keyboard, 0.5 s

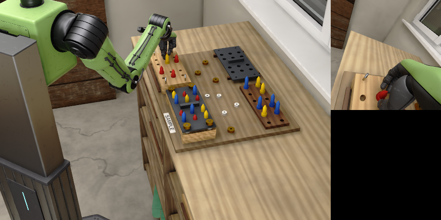R -33 978 1692, 0 100 0, 31 0 95, 22, tips 15 28 124, 24 65 125, 6 65 125, -10 40 65. Base. Camera 1060, -2 60 80, 100 4 0

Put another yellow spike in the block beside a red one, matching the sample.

> d45 r41 s46 e10 ring 0 0 1
